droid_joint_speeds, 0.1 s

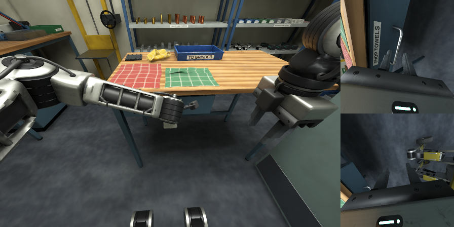R joints 130 68 -109 134 -66 94 -27, 294 -241 887, -1 0 -100, -100 -1 1, 46. L joints 94 11 -108 105 44 -81 16, 494 -16 771, 71 1 -70, -70 -1 -71, 30. Torso joints 237. Base. Head -3 43. Camera 123 -4 1116, 73 -4 -68, -5 -100 0

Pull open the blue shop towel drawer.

[0.00, 0.00, 0.00, 0.00, 0.00, 0.00, 0.00, 0.58, -0.08, -0.01, -0.05, -0.17, -0.08, 0.13, -0.06, 0.73, 0.000, 0.000, 0.000, 0.00, 0.00, 0.00]
